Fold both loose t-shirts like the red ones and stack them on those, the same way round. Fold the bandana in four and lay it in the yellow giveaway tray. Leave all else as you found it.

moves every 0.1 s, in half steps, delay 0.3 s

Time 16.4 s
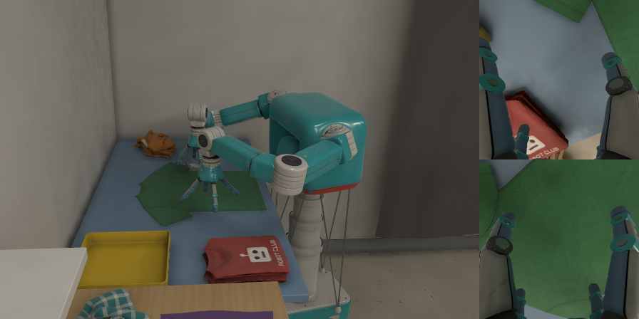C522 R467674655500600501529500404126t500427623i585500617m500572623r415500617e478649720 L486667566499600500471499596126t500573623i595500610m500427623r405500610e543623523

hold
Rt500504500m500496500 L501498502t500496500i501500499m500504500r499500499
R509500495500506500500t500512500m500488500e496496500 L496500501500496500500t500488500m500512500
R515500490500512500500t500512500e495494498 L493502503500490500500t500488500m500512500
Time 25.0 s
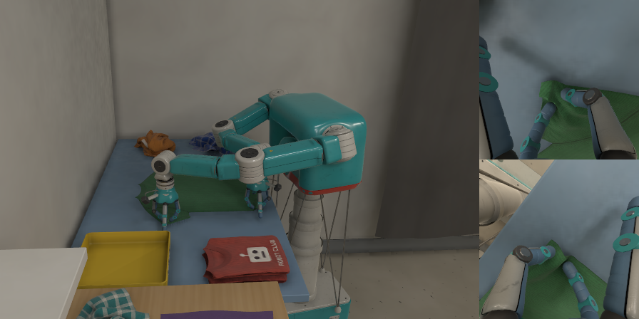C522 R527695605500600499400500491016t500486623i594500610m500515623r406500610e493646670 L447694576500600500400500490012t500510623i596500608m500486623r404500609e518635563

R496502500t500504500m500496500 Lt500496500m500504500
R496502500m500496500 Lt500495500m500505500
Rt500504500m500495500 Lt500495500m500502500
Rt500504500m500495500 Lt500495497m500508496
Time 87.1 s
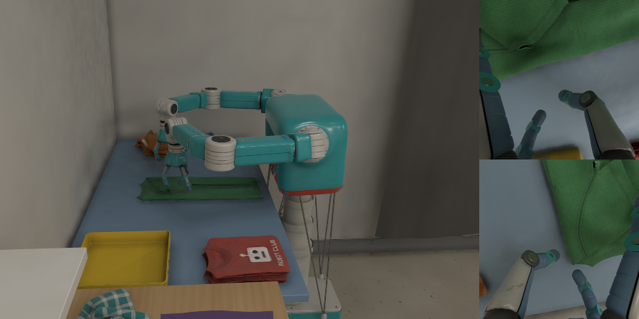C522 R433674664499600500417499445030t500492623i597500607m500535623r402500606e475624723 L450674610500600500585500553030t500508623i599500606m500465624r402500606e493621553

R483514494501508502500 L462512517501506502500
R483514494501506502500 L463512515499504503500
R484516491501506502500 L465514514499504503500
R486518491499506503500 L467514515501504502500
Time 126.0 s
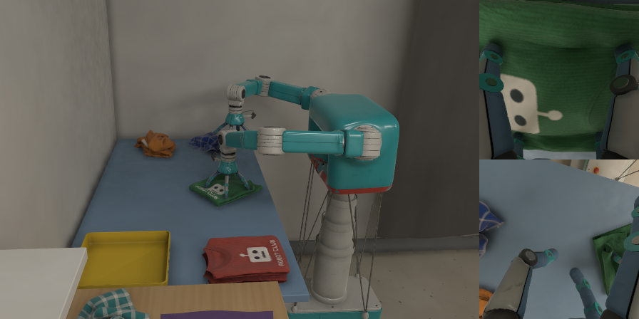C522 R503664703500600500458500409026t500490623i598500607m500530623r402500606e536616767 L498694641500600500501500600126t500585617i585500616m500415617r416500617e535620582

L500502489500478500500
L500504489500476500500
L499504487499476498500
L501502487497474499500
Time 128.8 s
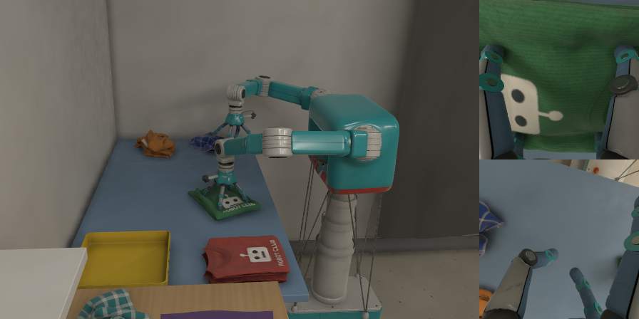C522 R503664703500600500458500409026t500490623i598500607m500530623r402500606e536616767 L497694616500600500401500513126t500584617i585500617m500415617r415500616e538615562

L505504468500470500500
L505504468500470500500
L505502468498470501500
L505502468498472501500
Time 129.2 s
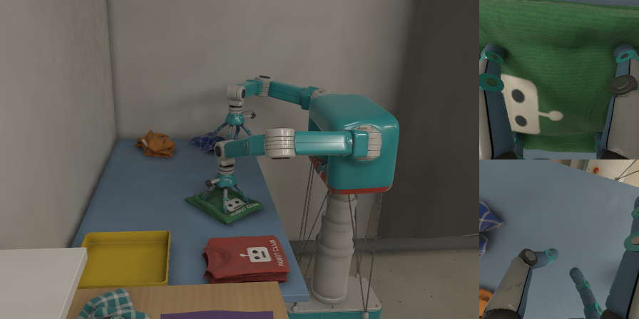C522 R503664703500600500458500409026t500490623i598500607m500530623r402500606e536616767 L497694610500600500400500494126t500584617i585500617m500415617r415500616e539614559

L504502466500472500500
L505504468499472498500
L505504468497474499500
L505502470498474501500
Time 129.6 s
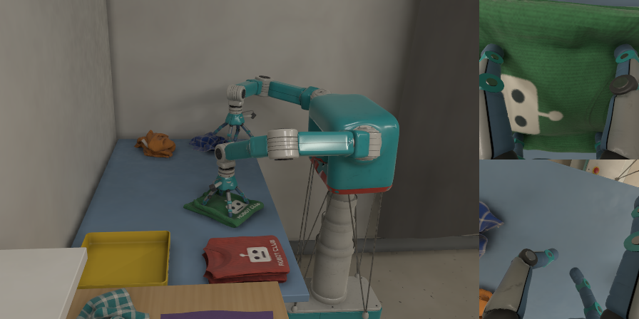C522 R503664703500600500458500409026t500490623i598500607m500530623r402500606e536616767 L498694603500600500404500471126t500584617i585500617m500415617r415500616e542613553

L505502468500476500500
L505504470500476500500
L504502471500476500500
L504502471498478501500
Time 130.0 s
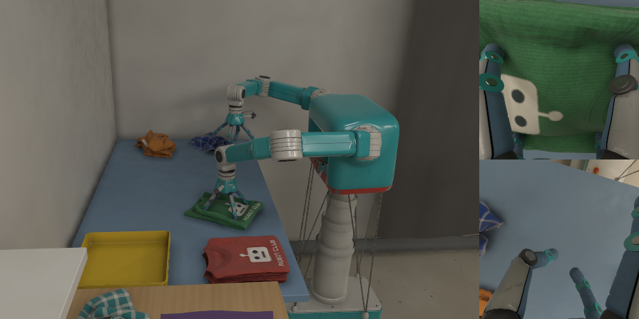C522 R503664703500600500458500409026t500490623i598500607m500530623r402500606e536616767 L498694598500600500411500454126t500584617i584500617m500415617r415500616e544612549

L505504470497480499500
L506502472499480498500
L506502472500480500500
L504504473500482500500
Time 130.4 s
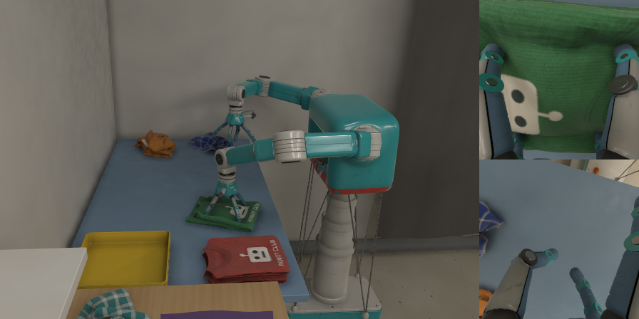C522 R503664703500600500458500409026t500490623i598500607m500530623r402500606e536616767 L499694593500600500419500442126t500584617i584500617m500415617r415500616e545612546

L505504474498482501500
L504502477498482501500
L504502477499484498500
L504502477499486498500
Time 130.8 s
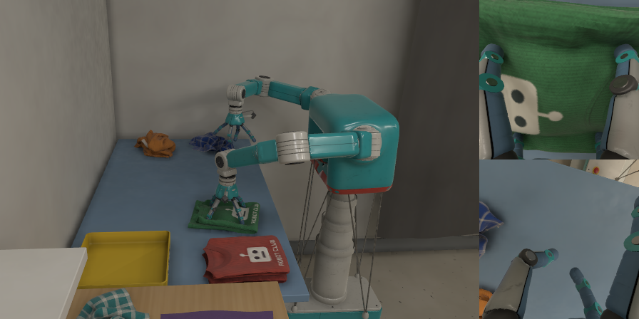C522 R503664703500600500458500409026t500490623i598500607m500530623r402500606e536616767 L499694587500600500428500430126t500584617i584500617m500414617r415500616e548611542

L505502479498488501500
L504502481498488501500
L504502488
hold
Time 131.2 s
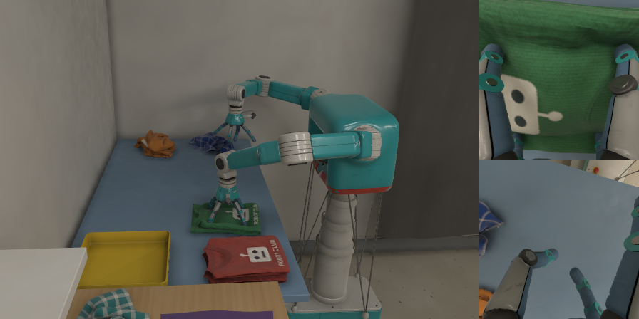C522 R503664703500600500458500409026t500490623i598500607m500530623r402500606e536616767 L500694584500600500435500424126t500584617i584500617m500414617r415500616e549611541

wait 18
R506498500500504500500 L501496497
R511498500500508500500 L501490497
R515498501500510500500 L501486497
R517498500500512500500 L502482499500500500500
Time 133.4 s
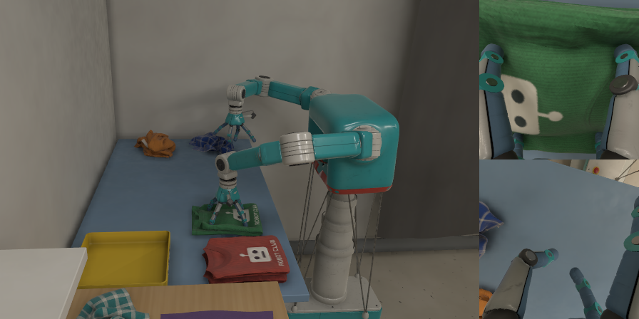C522 R503664703500600500458500409026t500490623i598500607m500530623r402500606e536616767 L500694582500600500438500422126t500584617i584500617m500414617r415500616e550610540

R521500498500514500500 L502478499
R522500500500516500500 L502474499
R522500500500516500500 L501472502
R523498499500518500500 L501472502
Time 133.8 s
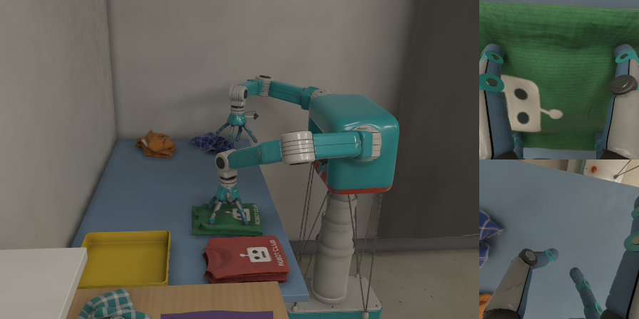C522 R506665702500600500450500413026t500490623i598500607m500530623r402500606e537616768 L500691582500600500438500422126t500584617i584500617m500415617r416500617e550609539

R526500501500518500500 L501470504500502500500
R528500500500518500500 L505468507500504500500
R528500500500520500500 L508462521500508500500e499476509
R528500500500522500500 L509458535500510500500
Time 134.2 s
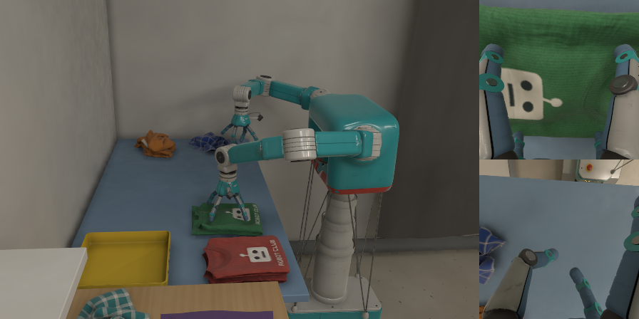C522 R511665702500600500439500421026t500490623i598500607m500530623r402500606e538616770 L500686582500600500438500422126t500584617i584500617m500416617r416500617e551606539

R530500501500522500500 L513458551500514500500
R530500501500522500500 L518458562500520500500
R530500499500522500500 L521460569500522500500
R532500498500524500500 L523466575502522499500
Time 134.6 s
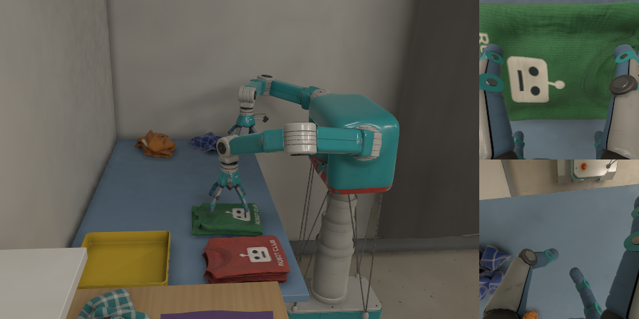C522 R516666702500600500429500429026t500490623i598500607m500530623r402500606e539616771 L501679586500600500434500425126t500584617i584500617m500416617r416500617e551602540

R532502500500524500500 L523476577502524499500
R532502500498522501500 L525486576500524500500
R530500501498522501500 L526490578500522500500
R530500499500522500500 L528492577500522500500
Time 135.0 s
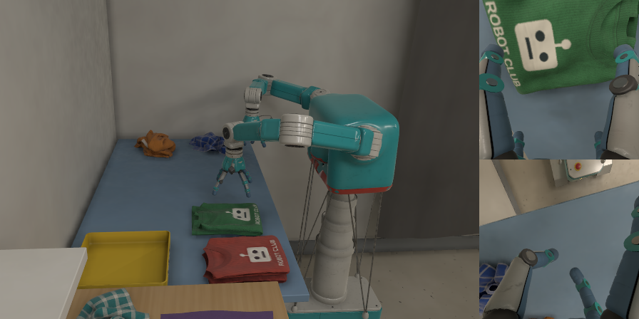C522 R523666702500600500417500445026t500490623i598500607m500530623r402500606e541615772 L506671603500600500422500438126t500584617i584500617m500416617r416500617e547598549

R530500499500522500500 L531494580500522500500
R530500499500522500500 L534496581500522500500
R528500500500520500500 L536496582500524500500e483492562
R528500500499520498500 L536496582500524500500
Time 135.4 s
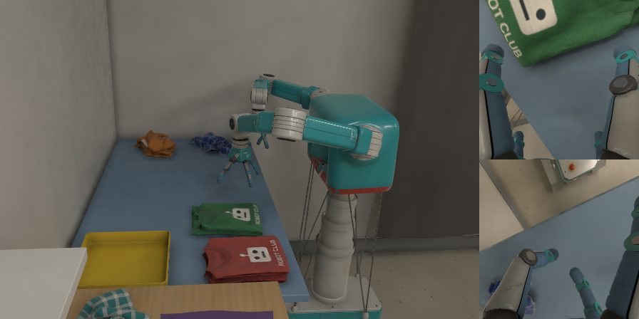C522 R529667702499600500409499458026t500490623i598500607m500530623r402500606e541615773 L511670617500600500413500451126t500584617i584500617m500416617r416500617e544597556

R526500501499518498500 L536494581502522499500
R523500499500518500500 L537496580502522499500
R522500500500516500500 L536496576500520500500
R522498500500516500500 L533496573501518502500
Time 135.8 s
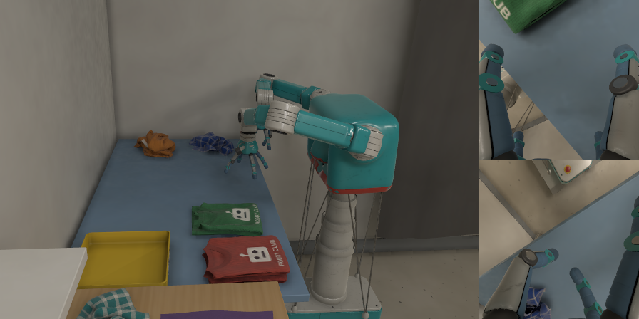C522 R535668702500600500403500474026t500490623i598500607m500530623r402500606e542615774 L519669637500600499405500468126t500584617i584500617m500416617r416500617e539596573

R520498501500514500500 L531496568501518502500
R517498500500512500500 L530498561500518500500
R514500499500512500500 L528498556500514500500
R513500499500510500500 L523498547502512499500
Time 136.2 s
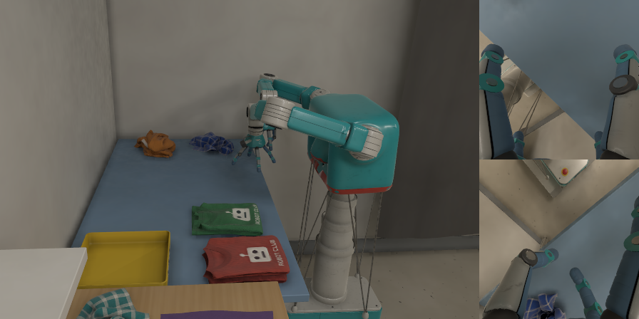C522 R540668702500600500401500486026t500490623i598500607m500530623r402500606e542615774 L526669654500600500401500483126t500584617i584500617m500416617r416500617e538596587

R509498501 L515498527
L505498509500502500500
R502498499
R502498499
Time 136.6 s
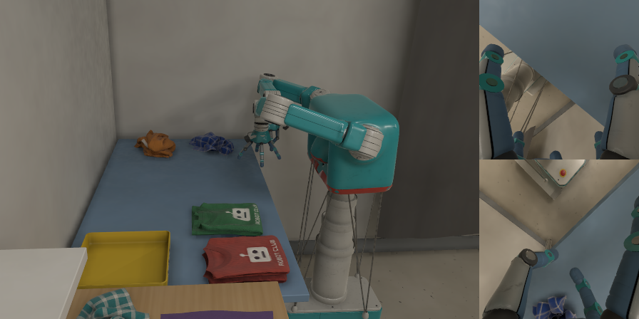C522 R542668702500600500400500494026t500490623i598500607m500530623r402500606e542615774 L531669664500600500400500493126t500584617i584500617m500416617r416500617e539597595

hold
hold
B500500501
B500500505
B500500512
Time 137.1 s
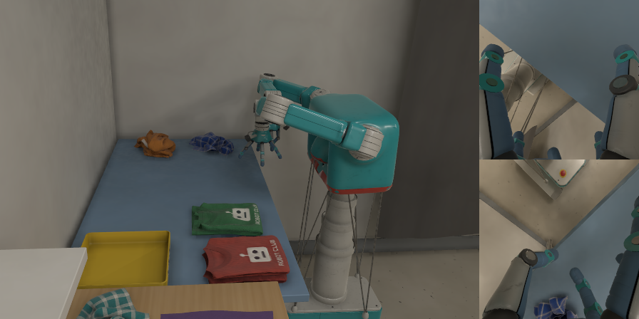C522 R543668702500600500400500494026t500490623i598500607m500530623r402500606e542615774 L532669665500600500400500494126t500584617i584500617m500416617r416500617e539597596

B500500520
L504496499 B500501527
B500502532
B500503537
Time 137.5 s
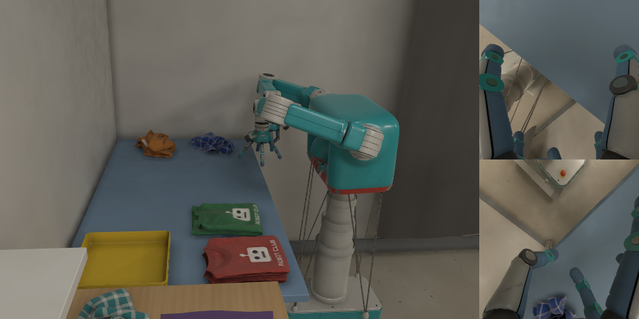C522 R542669701500600500400500493026t500490623i598500607m500530623r402500606e541615773 L531669664501600500400501492126t500584617i584500617m500416617r416500617e539597595

R499498498 B500504542
B500505547
L499498498 B500507552
B500508557
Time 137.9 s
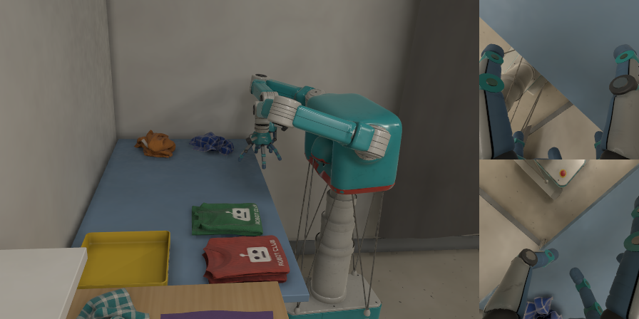C522 R538668695500600500401500484026t500490623i598500607m500530623r402500606e530615767 L531669657500600500401500483126t500584617i584500617m500416617r416500617e545597589

B500510561
B500512565
B501515569
L502498499 B501517573
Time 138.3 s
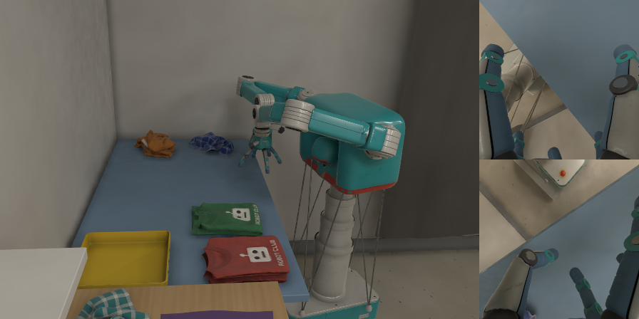C522 R532668681500600500406500467026t500490623i598500607m500530623r402500606e509615748 L531669643500600500406500466126t500584617i584500617m500416617r416500617e559597577

R501498497 B502519575
B503521580
B504524580
B504526576
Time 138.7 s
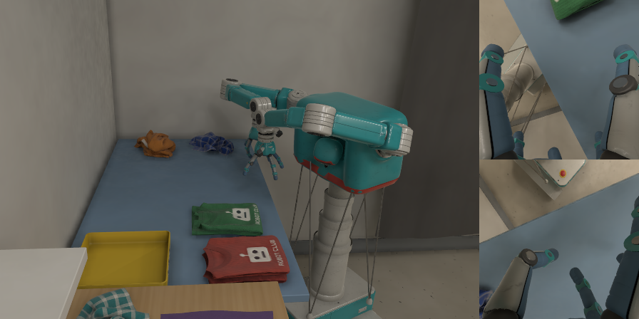C522 R528668665500600500415500448026t500490623i598500607m500530623r402500606e490615724 L535669627500600500415500448126t500584617i584500617m500416617r416500617e577597568

L501498502 B504529574
B504532570
B503534572
B503537571
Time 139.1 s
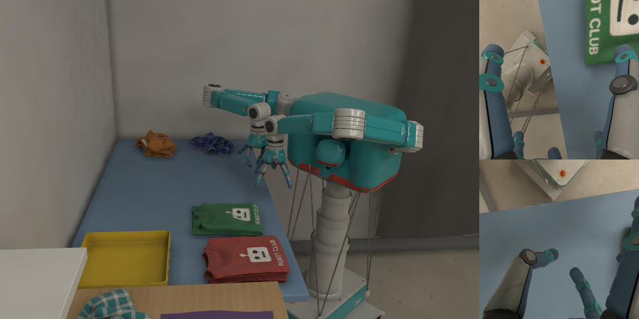C522 R526668644500600500429500429026t500490623i598500607m500530623r402500606e477615697 L542669609500600500430500429126t500584617i584500617m500416617r416500617e594597562

R500498500 B503540569
B502543564
B502545560
B501548558
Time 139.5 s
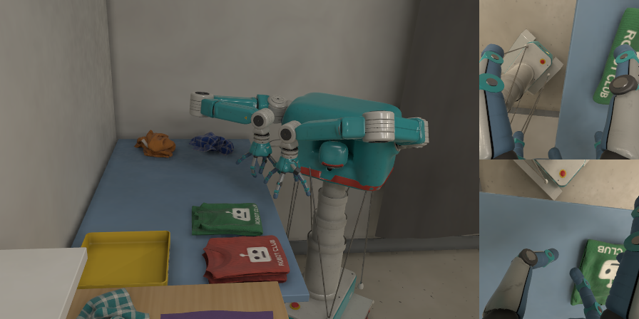C522 R530668619500600500453500412026t500490623i598500607m500530623r402500606e468615650 L556669590500600500453500412126t500584617i584500617m500416617r416500617e621597559

B501551555
B501553552
B501556548
B500558544
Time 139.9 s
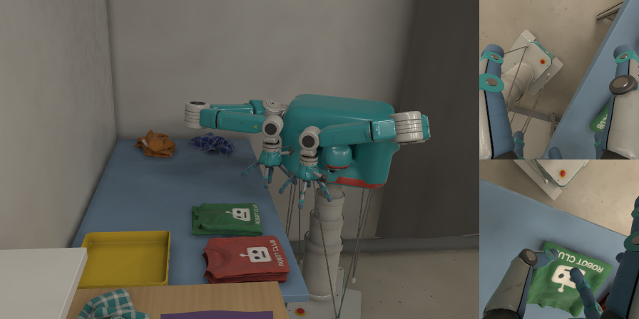C522 R539668598500600500475500403026t500490623i598500607m500530623r402500606e471615615 L571669576500600500475500403126t500584617i584500617m500416617r416500617e641597562

B499561540
R501498502 B499563535
B499565530
B498567525
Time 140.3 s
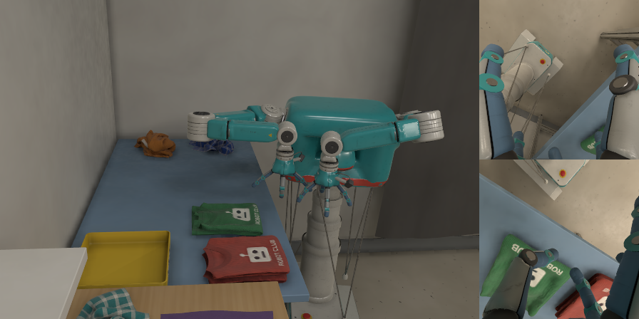C522 R550668582500600500495500400026t500490623i598500607m500530623r402500606e479615586 L585669568500600500495500400126t500584617i584500617m500416617r416500617e656597568

B498569520
B497571514
B497572507
B496572518
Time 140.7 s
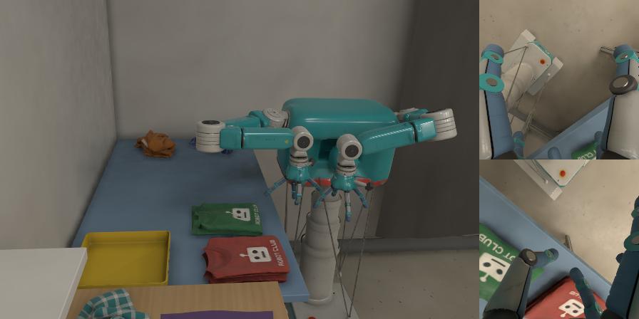C522 R558669573500600500509500400026t500490623i598500607m500530623r402500606e486615570 L595669563500600500509500400126t500584617i584500617m500416617r416500617e664597572

B496570540
L506498498 B498571540
hold
B511572489
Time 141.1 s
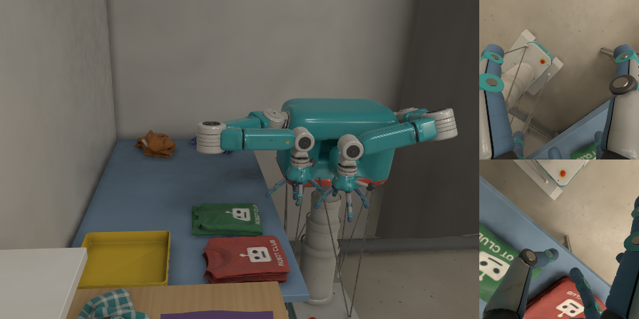C522 R558668573500600500509500400026t500490623i598500607m500530623r402500606e486615570 L595669563500600500509500400126t500584617i584500617m500416617r416500617e665597572

B524573477
L498498501 B538572477
R502500495 B550571477
B557570478
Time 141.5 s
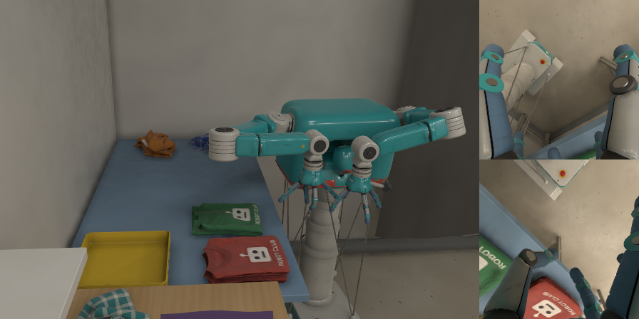C522 R567668566500600500520500402026t500490623i598500607m500530623r402500606e497615552 L605669560500600500520500402126t500584617i584500617m500416617r416500617e674597574

B559569478
B555568477
B545568477
B531568477
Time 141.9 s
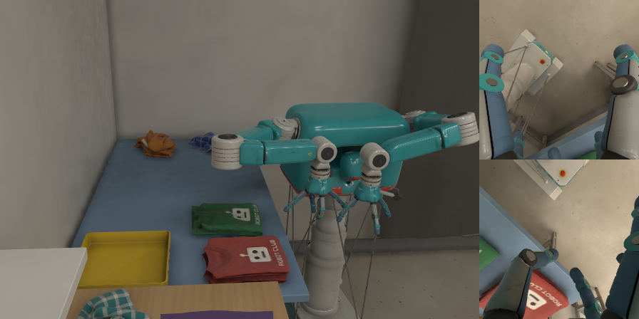C522 R571669549500600500520500402026t500490623i598500607m500530623r402500606e500615538 L609669543500600500520500402126t500584617i584500617m500416617r416500617e677597560

B517568476
B510568472
B509567470
B509565480
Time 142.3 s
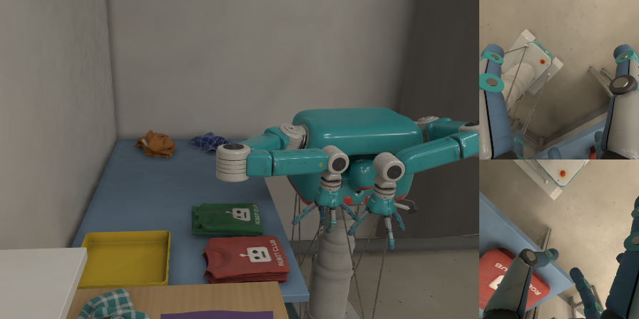C522 R575669532500600500520500402026t500490623i598500607m500530623r402500606e504615521 L614669526500600501521501402126t500584617i584500617m500416617r416500617e681597544

B511565467
B512565447
R494496507 L494496507 B513564432
B513562425
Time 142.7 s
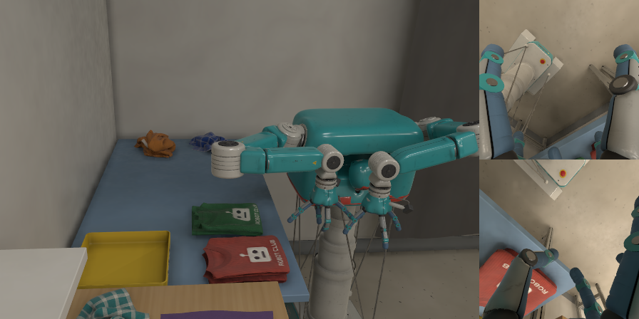C522 R573669533500600500516500401026t500490623i598500607m500530623r402500606e501615525 L611669526500600500516500401126t500584617i584500617m500416617r416500617e679597540

R500498500500502500500 L499498498500502500500 B514560418
B515559409
B515557405
L500498500 B514554402
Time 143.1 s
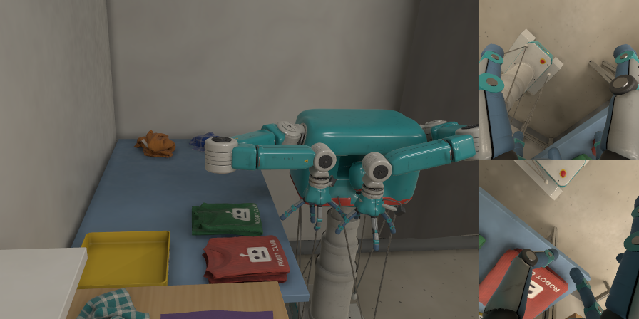C522 R565668536500600500504500400026t500490623i598500607m500530623r402500606e491615538 L602669524500600500504500400126t500584617i584500617m500416617r416500617e669597528

B514551397
R498498501 B513548393
B512545391
B511541390
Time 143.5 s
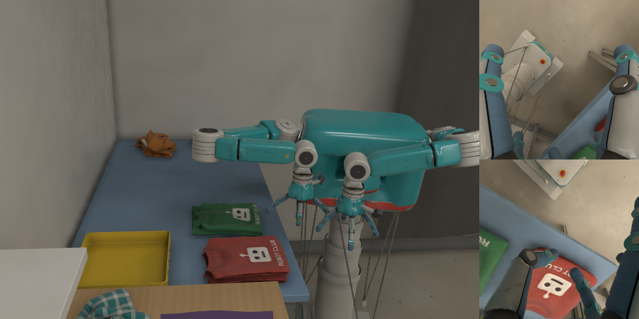C522 R553668542500600500483500401026t500490623i598500607m500530623r402500606e481615560 L586669523500600500483500401126t500584617i584500617m500416617r416500617e652597513

L498498501 B511537390
B511534388
R498498501 B512530389
B513527391
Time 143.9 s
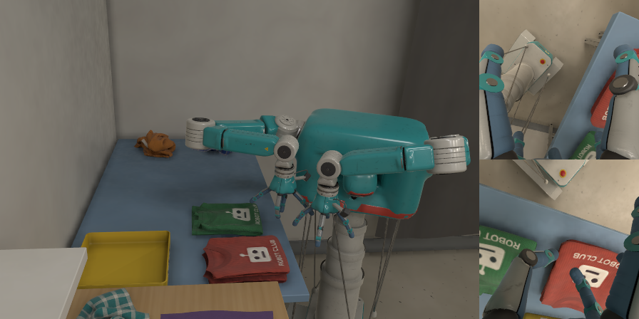C522 R540668554500600500460500408026t500490623i598500607m500530623r402500606e475615588 L568669527500600500460500408126t500584617i584500617m500416617r416500617e630598501

B513524393
B513521394
B513517399
B513514407
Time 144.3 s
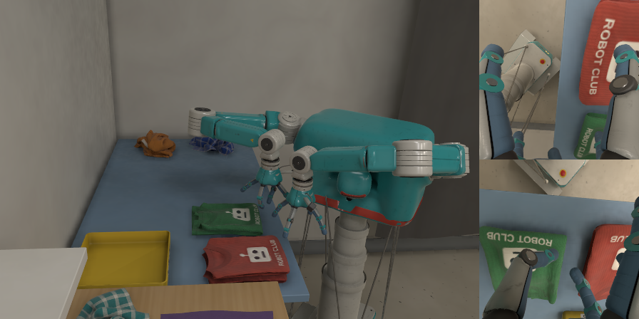C522 R531668568500600500439500420026t500490623i598500607m500530623r402500606e476615617 L552669535500600500440500420126t500584617i584500617m500416617r416500617e606598495

B513511415
B512509422
R500498500 B512506432
B511504442
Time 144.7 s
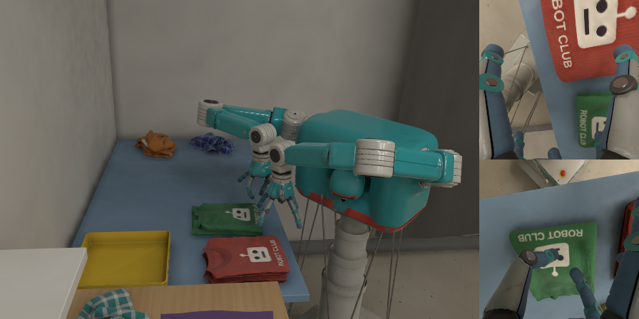C522 R526668583500600500423500437026t500490623i598500607m500530623r402500606e483615643 L538669547500600500423500436126t500584617i584500617m500416617r416500617e582598495

B510502451
B509501461
B508499471
B506498478
